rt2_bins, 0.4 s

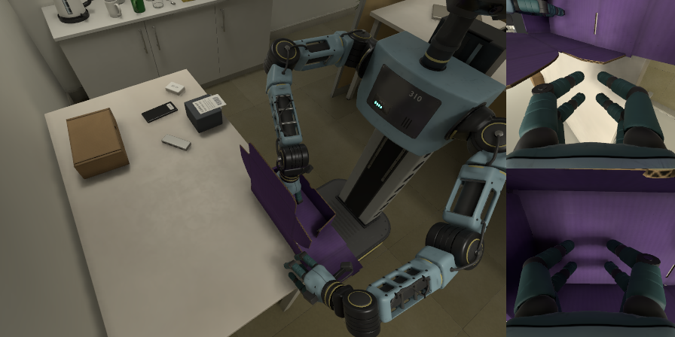R 467 -30 818, 0 0 -100, 0 100 0, 44, tips 18 -30 131, 19 30 131, -19 30 131, -19 -30 131. L 588 179 865, 5 -75 -66, -6 66 -75, 17, tips 18 17 131, 19 -16 131, -19 -16 131, -19 16 131. Base. Camera 826 298 1618, -34 -49 -80, -84 54 3

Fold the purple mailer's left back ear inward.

0 128 128 128 128 128 128 137 128 128 128 128 128 128 128 128 128 128 128 128 77 110 113 124 127 110 216 128 128 128 128 128 128 128 128 128 128 128 128 128 128 128
